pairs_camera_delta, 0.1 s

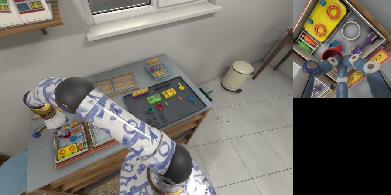R -425 183 730, 7 70 71, -58 -55 60, 0, tips 0 -8 146, 7 4 147, -7 4 146. Base. Camera 781, 0 -61 -79

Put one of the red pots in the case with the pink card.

position x=-29 y=+22 z=-4 rotation rx=-0.5 ry=+5.3 rz=+6.0 grip=+1 thumb thumb_x=+0 thumb_y=+5 thumb_z=-2 index index_x=-5 index_y=-5 index_z=-3 middle middle_x=+3 middle_y=-3 middle_z=-2
